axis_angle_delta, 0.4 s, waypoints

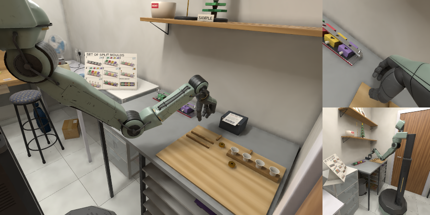R 737 -248 88, 2 0 -100, 100 -1 2, 36, tips 19 29 148, 31 84 150, 9 84 150, -13 48 80. Base. Camera -36 -655 594, 64 60 -48, 70 -71 3

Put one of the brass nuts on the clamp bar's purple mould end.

position: -5.8 -15.3 -1.1; rotation: -0.07 0.85 0.53 1.3; gripper: 3.5; thumb: 0.0 0.0 0.0; index: 0.0 0.0 0.0; middle: 0.0 0.0 0.0; ring: 0.0 0.0 0.0
base: 0.0 0.0 0.0
